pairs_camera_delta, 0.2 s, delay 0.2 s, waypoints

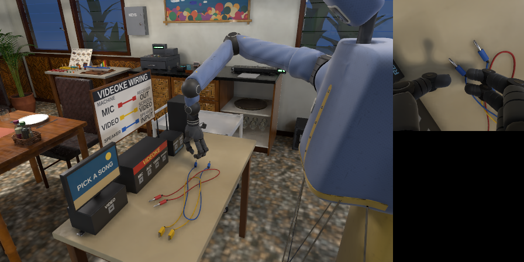R -7 125 1371, 5 90 44, 64 31 -71, 25, tips 0 -25 159, 15 23 160, -15 23 160. Base. Camera 747, -3 -91 -42

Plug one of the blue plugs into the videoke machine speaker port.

position x=+1 y=-1 z=+5 rotation rx=+2.2 ry=+41.3 rz=+20.6 grip=-1 thumb thumb_x=+0 thumb_y=+0 thumb_z=+0 index index_x=+0 index_y=+1 index_z=+0 middle middle_x=+0 middle_y=+1 middle_z=+0 | base forward=+0 left=+0 turn_left=+0.0
